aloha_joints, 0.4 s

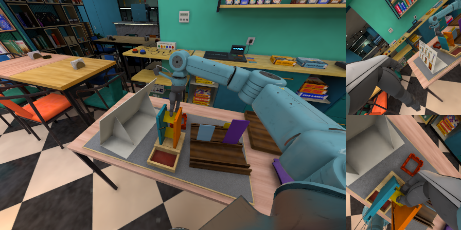R joints 94 43 -76 83 94 -101 86, 514 -221 965, -51 51 -69, 47 -50 -72, 1, tips 15 37 125, 21 53 126, 4 54 126. L joints 136 36 -58 18 88 -112 -47, 540 412 1304, 4 -10 -99, -70 71 -10, 96, tips 15 12 123, 21 -106 124, 4 -106 125. Torso joints 253. Base. Head -28 42. Camera 164 -39 1314, 66 -35 -67, -47 -88 0
[2.371, 0.622, -1.012, 0.308, 1.542, -1.948, -0.821, 1.00, 0.015, 0.012, 0.123, 0.021, -0.106, 0.124, 0.004, -0.106, 0.125, 1.647, 0.754, -1.334, 1.440, 1.641, -1.762, 1.500, 0.01, 0.015, 0.037, 0.125, 0.021, 0.053, 0.126, 0.004, 0.054, 0.126, 0.253, 0.000, 0.000, 0.000, -0.489, 0.734]

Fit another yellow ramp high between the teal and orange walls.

[2.371, 0.622, -1.012, 0.308, 1.542, -1.948, -0.821, 1.00, 0.015, 0.012, 0.123, 0.021, -0.106, 0.124, 0.004, -0.106, 0.125, 1.646, 0.754, -1.334, 1.442, 1.642, -1.761, 1.502, 0.07, 0.015, 0.034, 0.125, 0.021, 0.056, 0.126, 0.004, 0.057, 0.126, 0.253, 0.000, 0.000, 0.000, -0.489, 0.734]
